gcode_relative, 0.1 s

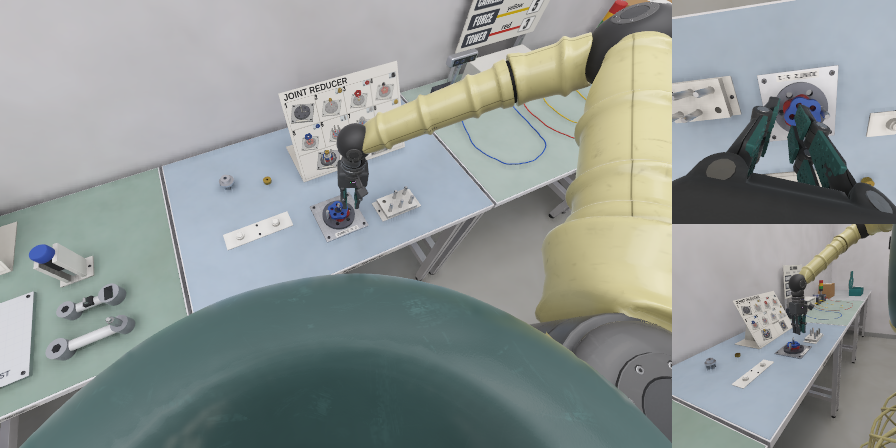R 620 -166 111, 0 0 -100, 19 98 0, 23. Base. Head -12 60. Camera 116 -15 853, 50 -10 -86, -21 -98 0

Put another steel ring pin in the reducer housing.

G91 G1 X-1.8 Y-24.0 Z-0.9 A-0.1 B0.3 C2.6 S23.0
